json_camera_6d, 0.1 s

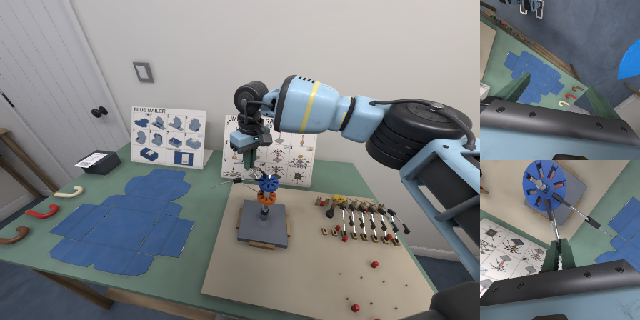R 30 15 517, 0 81 58, -81 34 -47, 8. L -513 8 100, 0 81 59, -98 12 -17, 110. Base. Head -12 36. Camera 1356, 0 -81 -59
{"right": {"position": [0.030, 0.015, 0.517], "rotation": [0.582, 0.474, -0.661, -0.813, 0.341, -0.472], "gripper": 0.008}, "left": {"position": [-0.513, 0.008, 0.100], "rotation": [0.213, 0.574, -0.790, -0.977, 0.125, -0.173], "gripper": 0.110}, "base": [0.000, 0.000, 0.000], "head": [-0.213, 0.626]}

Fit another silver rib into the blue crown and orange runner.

{"right": {"position": [0.030, 0.021, 0.520], "rotation": [0.582, 0.473, -0.661, -0.813, 0.341, -0.472], "gripper": 0.000}, "left": {"position": [-0.513, 0.008, 0.100], "rotation": [0.213, 0.574, -0.790, -0.977, 0.125, -0.173], "gripper": 0.110}, "base": [0.000, 0.000, 0.000], "head": [-0.212, 0.625]}
